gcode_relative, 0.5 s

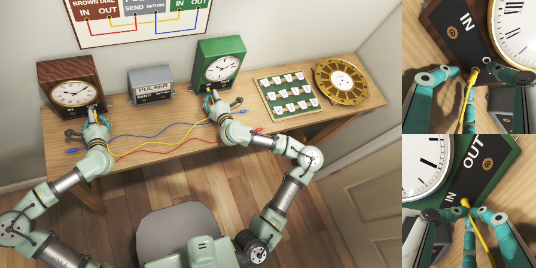R 643 -264 46, 94 1 -33, -33 0 -94, 0, tips 0 -10 142, 3 7 146, -5 5 146. L 648 202 44, 93 -1 -36, 36 0 93, 44, tips 0 40 148, 22 -12 146, -22 -12 147. Base. Camera 87 99 995, 37 -26 -89, -30 -94 14

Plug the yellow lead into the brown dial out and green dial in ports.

T1 G91 G1 X0.4 Y0.0 Z-0.3 A0.0 B0.0 C0.0 S8.4
T2 G91 G1 X-10.9 Y-2.2 Z2.3 A0.5 B-0.3 C0.0 S37.0
T2 M100 (thumb) 0.0 -20.9 -2.4
